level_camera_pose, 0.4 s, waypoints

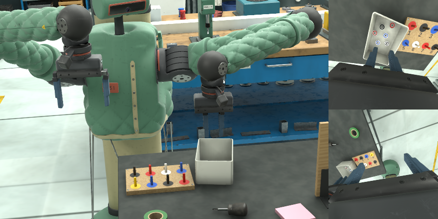R -233 465 1280, 0 100 0, -100 0 0, 110. L 117 642 1445, 0 100 0, -100 0 0, 32. Camera 778, -2 36 93, 100 5 0
R442616570500600500400500500110 L529661611500600500400500500032

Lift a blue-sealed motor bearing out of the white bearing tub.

L528680606500600500400500500032
